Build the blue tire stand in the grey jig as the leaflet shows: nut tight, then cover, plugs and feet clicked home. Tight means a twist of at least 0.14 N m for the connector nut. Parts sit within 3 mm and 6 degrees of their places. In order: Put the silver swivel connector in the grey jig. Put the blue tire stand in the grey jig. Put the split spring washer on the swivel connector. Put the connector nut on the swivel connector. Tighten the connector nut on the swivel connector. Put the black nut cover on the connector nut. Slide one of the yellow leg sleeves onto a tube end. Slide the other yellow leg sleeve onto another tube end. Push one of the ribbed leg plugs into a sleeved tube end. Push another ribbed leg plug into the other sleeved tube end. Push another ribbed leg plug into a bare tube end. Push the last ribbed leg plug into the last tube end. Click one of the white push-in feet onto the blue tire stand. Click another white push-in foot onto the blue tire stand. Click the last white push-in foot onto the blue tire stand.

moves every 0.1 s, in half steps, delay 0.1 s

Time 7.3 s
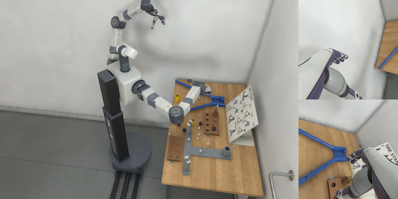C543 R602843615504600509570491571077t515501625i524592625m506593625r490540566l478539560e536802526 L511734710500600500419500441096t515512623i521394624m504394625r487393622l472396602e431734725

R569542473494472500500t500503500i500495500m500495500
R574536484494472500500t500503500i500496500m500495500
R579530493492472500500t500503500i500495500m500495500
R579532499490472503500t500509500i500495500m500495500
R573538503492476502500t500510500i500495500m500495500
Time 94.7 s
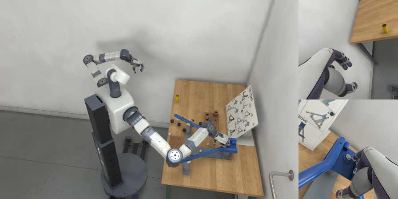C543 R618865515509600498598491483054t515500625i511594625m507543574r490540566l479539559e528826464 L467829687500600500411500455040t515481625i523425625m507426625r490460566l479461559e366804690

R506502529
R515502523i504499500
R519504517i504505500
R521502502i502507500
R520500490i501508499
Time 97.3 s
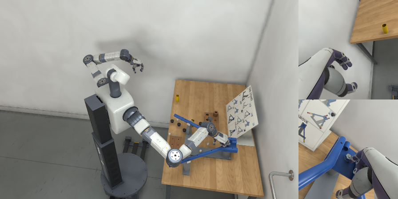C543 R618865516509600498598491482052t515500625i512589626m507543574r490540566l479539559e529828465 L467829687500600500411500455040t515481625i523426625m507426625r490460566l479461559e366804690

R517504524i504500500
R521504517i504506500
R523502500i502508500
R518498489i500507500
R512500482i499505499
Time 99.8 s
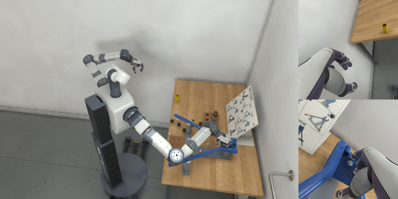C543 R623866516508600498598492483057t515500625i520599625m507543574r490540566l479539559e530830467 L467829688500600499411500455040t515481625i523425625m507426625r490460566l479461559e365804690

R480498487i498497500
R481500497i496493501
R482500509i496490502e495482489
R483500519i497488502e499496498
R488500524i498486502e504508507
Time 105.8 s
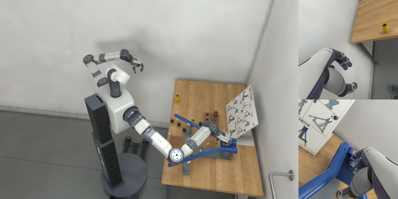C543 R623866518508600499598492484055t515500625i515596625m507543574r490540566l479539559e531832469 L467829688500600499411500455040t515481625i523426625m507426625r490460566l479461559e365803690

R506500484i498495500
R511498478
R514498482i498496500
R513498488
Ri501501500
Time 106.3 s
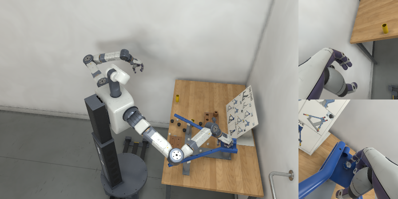C543 R625866514508600499598492484053t515500625i513591625m507543574r490540566l479539559e531831469 L467829688500600500411500455040t515481625i523425625m507426625r490460566l479461559e366803690

Ri502503500
hold
hold
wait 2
R501500502
R502500506
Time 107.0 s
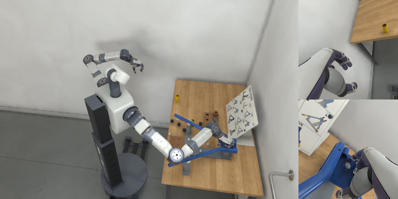C543 R626866514508600499598492484054t515500625i515594625m507543574r490540566l479539559e531832469 L467829688500600499411500455040t515481625i523425625m507426625r490460566l479461559e365803690

R500500506
hold
R501500502
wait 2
R490500503
R483500505
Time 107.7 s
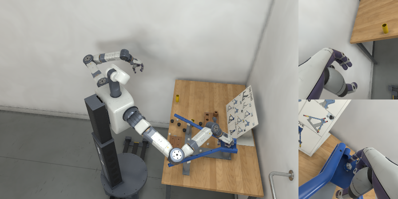C543 R626866515508600499598492484054t515500625i515594625m507543574r490540566l479539559e531832469 L467829688500600500411500455040t515481625i523425625m507426625r490460566l479461559e365803690

R476498496
R478500487
R478500487
R478500494i500496501
R480500501
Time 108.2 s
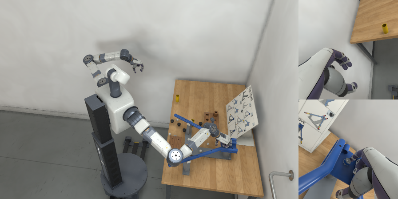C543 R621866514509600498598491483056t515500625i515598624m507543574r490540566l479539559e528828464 L467829688500600500411500455040t515481625i523425625m507426625r490460566l479461559e365803690

R482500511i501494502
R486500518i501493502
R492500525i502493502
R500502529i503494501
R507502527i504497500
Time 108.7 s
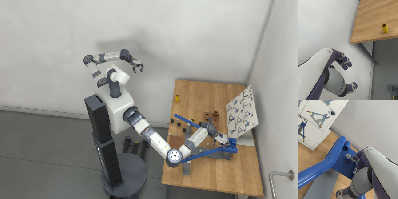C543 R617866516509600498598491483053t515500625i513591626m507543574r490540566l479539559e528829465 L467829687500600500411500455040t515481625i523425625m507426625r490460566l479461559e366803690

R517502522i504501500
R522502513i503506500
R521502500i501507500
R518500489i500508499
R513500480i499507499
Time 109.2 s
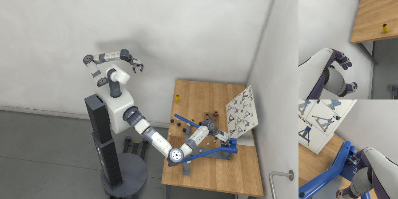C543 R621866520508600499598492484052t515500625i518589627m507543574r490540566l479539559e531832469 L467829688500600499411500455040t515481625i523425625m507426625r490460566l479461559e365803690

R510500475i499508498
R503500472i497506498
R493500473i496503499
R484498480i495499500
R480498489i496496500
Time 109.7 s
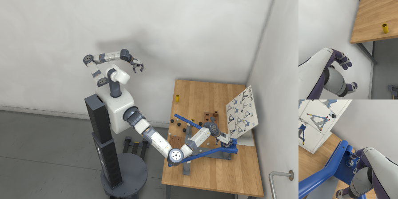C543 R622866514508600499598492484058t515500625i516601624m507543574r490540566l479539559e529829465 L467829688500600499411500455040t515481625i523425625m507426625r490460566l479461559e366803690

R480500501i499495501
R482502509i500495501
R486500518i501493501
R492500525i503494501
R501498527
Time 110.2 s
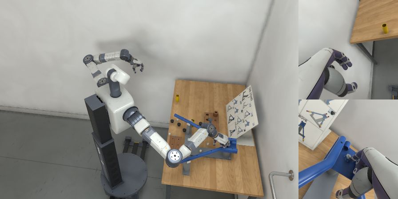C543 R618866515508600498598491483056t515500625i511596624m507543574r490540566l479539559e528828464 L467829687500600500411500455040t515481625i523425625m507426625r490460566l479461559e366803690

R506500528i505495502
R514500527
R518502528i506495502
R521502523i507496501
R521504517
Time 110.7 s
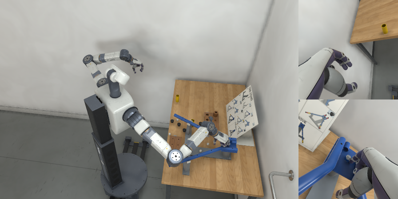C543 R619866516509600497597491479053t515500625i511591626m507543574r490540566l479539559e530832468 L466829687501600500411500455040t515481625i523425625m507426625r490460566l479461559e366803690

R519506509i508500501
R513506503i508503501
R506506498i508507500
R498508494i509510500e490476480
R493506496i509512499e487474477
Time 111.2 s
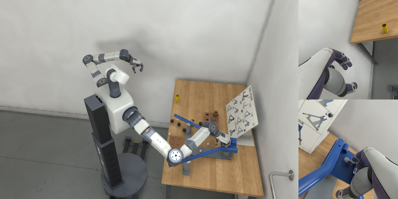C543 R621865514509600498598491481050t515500625i514586626m507543574r490540566l479539559e529829466 L466829687501600500411500455040t515481625i523426625m507426625r490460566l479461559e365803690

R485506500i507512499
R486504508i505510499
R485502514i505507499
R489502522
R493502529i504502499
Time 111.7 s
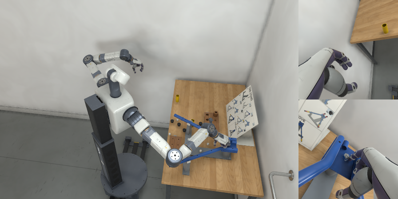C543 R618866514509600498598491482057t515500625i519599625m507543574r490540566l479539559e528826463 L467829687500600500411500455040t515481625i523425625m507426625r490460566l479461559e366804690

R501500533i503499500
R508500535i503497501
R515500533i505495502
R519500530i507495502
R520500521i510496502
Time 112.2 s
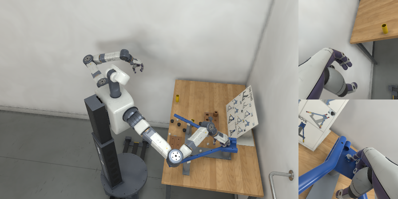C543 R619866516508600498598491480056t515500625i511597624m507543574r490540566l479539559e530831467 L467829687500600500411500455040t515481625i523426625m507426625r490460566l479461559e366804690

R521502515i510498501
R521502509i510501501
R521504502i511504501
R523504502i511507500
R523504502i511509500
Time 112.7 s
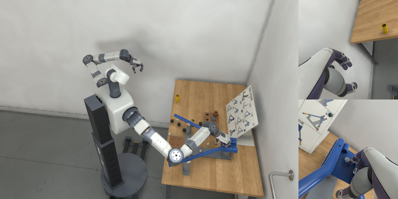C543 R622866514509600498598491481052t515500625i515590626m507543574r490540566l479539559e531831468 L466829687501600500411500455040t515481625i523426625m507426625r490460566l479461559e365804690

R516502504i507503500
Ri497501500
Ri496502499
Ri495501499
R502500499i496499500
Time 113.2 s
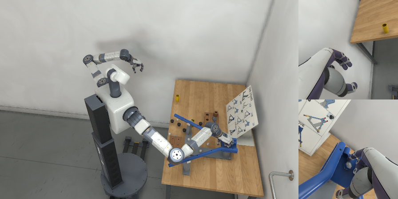C543 R625866515508600499598491483055t515500625i519595626m507544574r490540566l479539559e531832469 L466829688500600500411500455040t515481625i523426625m507426625r490460566l479461559e365804690

Ri497499500
Ri498499500
R499498498
hold
hold
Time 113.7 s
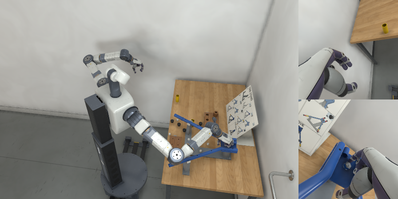C543 R625866515508600499598491484055t515500625i515594626m507543574r490540566l479539559e531831469 L467829688500600500411500455040t515481625i523425625m507426625r490460566l479461559e366804690

hold
R493502506
R488502510
R482502501
R480502489
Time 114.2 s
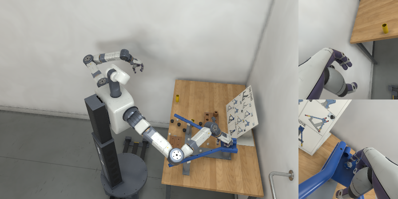C543 R623866516509600499598491484055t515500625i515596625m507543574r490540566l479539559e530831468 L467829688500600499411500455040t515481625i523426625m507426625r490460566l479461559e366804690

R477502486
R479500491i499495501
R478498502i500494501
R480500510i500493501
R484500519i501492501
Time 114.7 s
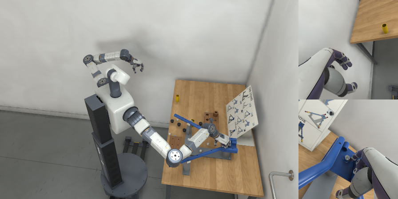C543 R619866514509600498598491483056t515500625i513597625m507543574r490540566l479539559e528827463 L467829687500600500411500455040t515481625i523426625m507426625r490460566l479461559e366804690

R492500525i502493501
R502500529i503496501
R509502526i504499501
R517502524i505503501
R521502517i504507500
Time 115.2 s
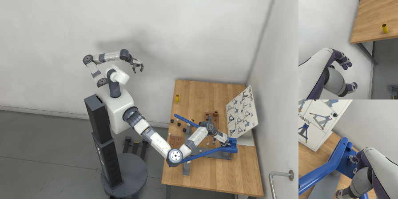C543 R619866519508600499598491483051t515500625i516586627m507543574r490540566l479539559e530831467 L466829688500600500411500455040t515481625i523425625m507426625r490460566l479461559e366804690

R521500500i502508499
R518500489i500507499
R514500482i499505499
R506500478i499504499
R499500473
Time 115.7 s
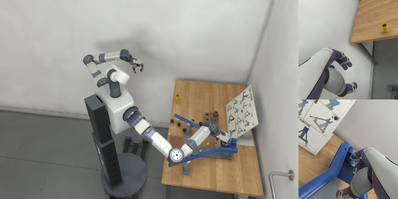C543 R623866518508600499598492484056t515500625i519597625m507543574r490540566l479539559e531832469 L467829688500600499411500455040t515481625i523426625m507426625r490460566l479461559e365804690

R491500475i498500500
R484500481i498497501
R480498489i497495501
R477500500i497492501
R480500512i498492501
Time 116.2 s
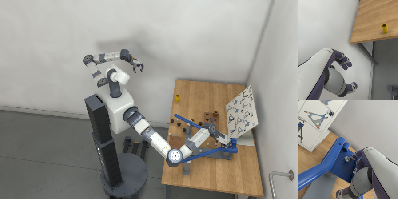C543 R619866513509600498598491483057t515500625i514599624m507543574r490540566l479539559e528827464 L467829687500600500411500455040t515481625i523426625m507426625r490460566l479461559e366804690

R487500520i500492501
R492500525i502491502
R499500527i503496501
R507502531i504497501
R516504529i504501500
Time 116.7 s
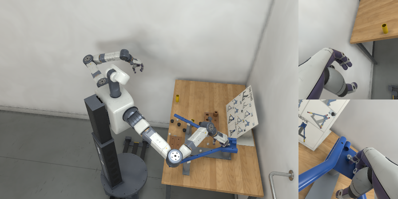C543 R618866516509600498598491481051t515500625i512588626m507543574r490540566l479539559e529830466 L466829687501600500411500455040t515481625i523425625m507426625r490460566l479461559e366804690

R522504527i505504500
R524506520i505507500
R524508512i506510500
R525510501i506517500
R528510494i506521499
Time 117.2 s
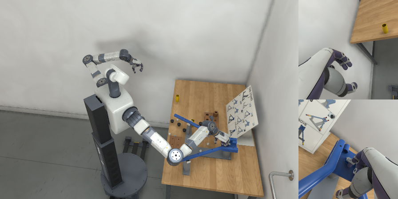C543 R620865517509600497598491481046t515500625i513578626m507543574r490540566l479539559e530832468 L466829687501600500411501455040t515481625i523425625m507426625r490460566l479461559e366804690

R529510492i507527498
R531512493i507533497
R529512498i506539495
Ri506545493
Ri505550491
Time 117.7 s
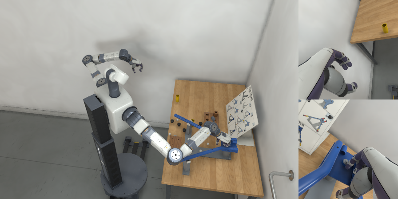C543 R623864515509600498598491483042t515500625i518569625m507543574r490540566l479539559e531832469 L465829687501600500411501455040t515481625i523425625m507426625r490460566l479461559e366804690

Ri505554489
Ri504556489
hold
hold
Ri504553488
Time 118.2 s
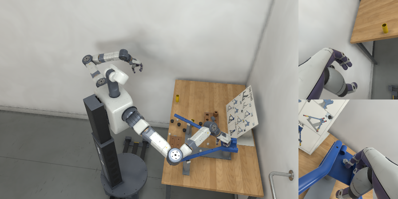C543 R622864514509600498598491483044t515500625i517573627m507543574r490540566l479539559e531831468 L465829687501600500411501455040t515481625i523426625m507426625r490460566l479461559e366804690

Ri504552487
hold
hold
Ri499494502
Ri495479508
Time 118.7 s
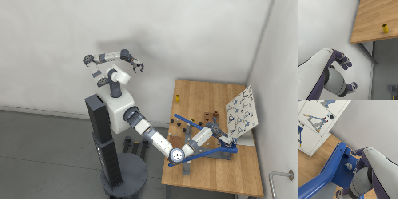C543 R626867516508600499598492483066t515500625i519617619m507543574r490540566l479539559e531833470 L468830688500600499411500455040t515481625i523425625m507426625r490460566l479461559e365804690

Ri496479506
Ri498489502
hold
R504504499t500502500
R504498499501500502500t500503500i500497500
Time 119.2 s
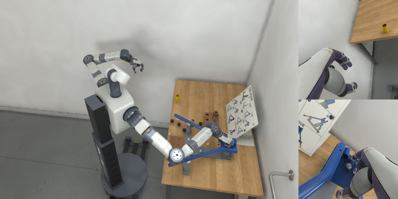C543 R626866515508600499598492484054t515500625i515594626m507543574r490540566l479539559e531832470 L467829688500600500411500455040t515481625i523425625m507426625r490460566l479461559e366804690

R506496498501500504500t500504500
R510498499502500506500t500504500
R513502501502500506500t500504500i500495500
R515502500500500506500t500504500i500498500
R513500501500500506500t500504500i500495500
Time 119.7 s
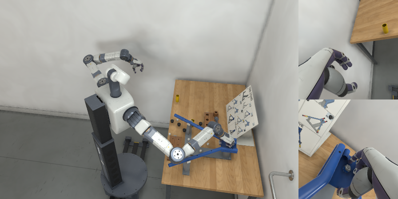C543 R627866515505600500599495484046t515505625i515589626m507543574r490540566l479539559e533833472 L467829688500600500411500455040t515481625i523425625m507426625r490460566l479461559e366804690

R513498501502500506500i500493500
R511500503502500506500t500507500i500491500
R513502501t500503500i500497500
R512504499t500506500i500496500
R510506499t500503500i500494500
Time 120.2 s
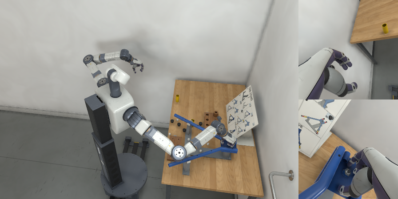C543 R631865515500600500599500484034t515512625i515580626m507543574r490540566l479539559e536835477 L467829688500600500411500455040t515481625i523425625m507426625r490460566l479461559e366804690

R511508501t500506500
R513510501500498500500t500503500i500494500
R513512501t500507500i500493500
R513514501t501505499i501493499
R511516501t502523495i503477493m500500498r500500498l500501498
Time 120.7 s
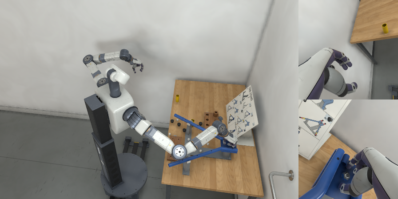C543 R633866515501600500599499484024t514518625i515570626m507543574r490540566l479539559e537835479 L466829688501600500411500455040t515481625i523426625m507426625r490460566l479461559e366804690

R509516502t504538487i506464485m500500497r500500497l501500497
Rt505541484i507466482m500500497r500500497l501501497
R506512500500508500500t505538484i505474485m500500497r500500497l501501498
R506512498500530500500i505474486m500500497r500500497l500500498
R506514498498550501500m500500497r500500497l500500498
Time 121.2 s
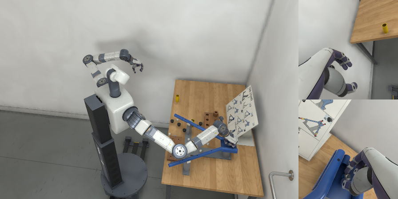C543 R634866516500600501597500477007t513527623i517554621m507544569r490541562l479540555e539836481 L466829688501600499411500455040t515481625i523426625m507426625r490460566l479461559e366804690

R506514498498560501500t507538483i505474485m500500497r500500497l500500498
R506512500498562501500
R504512499499564498500t512538483m500500497r500501497l500501498
R504512499498556499500
R504512499498534501500t516538483m500501498l500501498
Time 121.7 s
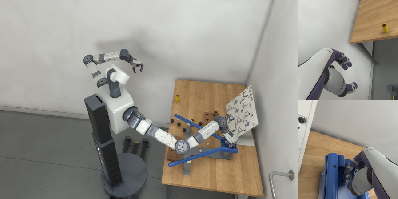C543 R634866515500600501575500434005t506528622i518553621m507544565r490541557l478541552e544838493 L466829688500600500411500455040t515481625i523425625m507426625r490460566l479461559e366804690

hold
Rt518538483i505476486m500501498r500501499l500501499
hold
R500508494t503530485i505477486r499501499
R498508494500502500500t497495504i497514506m499499506r500499504l501498504
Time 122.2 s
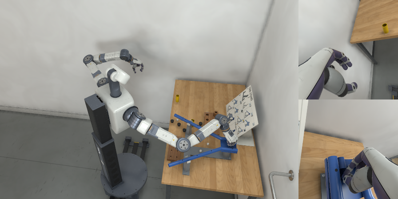C543 R634866516500600500571500430000t517539621i518547619m507545562r490542556l478542551e545838495 L467829688500600499411500455040t515481625i523425625m507426625r490460566l479461559e366804690

R498508494500520500500t498499504i498510506m499498512r500498510l501497509
R498510494498542501500t497499503i498508505
R499512496498558501500t497501502i499507502
R501514496499564502500t497503501
R501516496499564502500t499508497i502492497m500501500l500500499
